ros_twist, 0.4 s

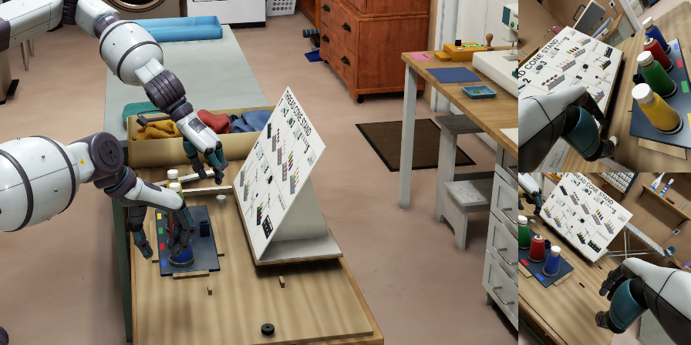R 567 -329 181, 0 0 -100, 98 22 0, 33, tips 21 31 153, 33 84 154, 9 85 154. L 712 176 97, 19 10 -98, -65 76 -5, 20, tips 21 -29 153, 23 -85 155, 8 -54 93. Base. Camera 563 -1747 971, 13 90 -41, 99 -15 -2

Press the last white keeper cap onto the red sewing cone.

right_twist: {linear: {x: 0.000, y: 0.000, z: 0.000}, angular: {x: 0.00, y: 0.00, z: 0.00}}
right_gripper: {position: 0.033}
right_thumb: {thumb_x: 0.000, thumb_y: 0.000, thumb_z: 0.000}
right_index: {index_x: 0.000, index_y: 0.000, index_z: 0.000}
right_middle: {middle_x: 0.000, middle_y: 0.000, middle_z: 0.000}
left_twist: {linear: {x: 0.038, y: 0.020, z: -0.072}, angular: {x: 0.16, y: -0.07, z: -0.46}}
left_gripper: {position: 0.017}
left_thumb: {thumb_x: 0.001, thumb_y: -0.006, thumb_z: -0.001}
left_index: {index_x: 0.001, index_y: 0.004, index_z: 0.000}
left_middle: {middle_x: 0.000, middle_y: 0.000, middle_z: 0.000}
cmd_vel: {linear: {x: 0.000, y: 0.000}, angular: {z: 0.000}}
